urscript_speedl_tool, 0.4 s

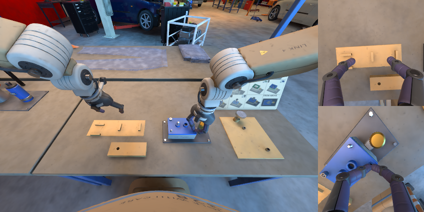R 164 434 245, 0 100 0, 68 0 -73, 0, tips 0 -6 143, 0 7 144. L -215 375 305, 0 95 31, 100 0 -2, 72, tips 0 45 146, 0 -44 147. Base. Head 0 48. Camera 518, 0 75 67, 100 0 0

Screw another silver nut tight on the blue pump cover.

speedl(in_tool([0.000, -0.001, 0.000, 0.00, -0.01, 2.10]), a=5) # right
rq_move(255) # right
set_thumb([0.000, 0.000, 0.000]) # right
set_index([0.000, 0.000, 0.000]) # right
speedl(in_tool([0.000, 0.000, 0.000, 0.00, 0.00, 0.00]), a=5) # left
rq_move(111) # left
set_thumb([0.000, 0.000, 0.000]) # left
set_index([0.000, 0.000, 0.000]) # left
set_base([0.000, 0.000, 0.000])
set_head([0.00, 0.00])
